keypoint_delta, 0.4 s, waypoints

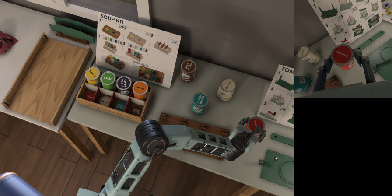R 391 1429 468, 51 68 53, 72 1 -70, 74. Camera 1575, -5 92 40, 100 6 0

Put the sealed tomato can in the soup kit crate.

R408437511468500503476499545
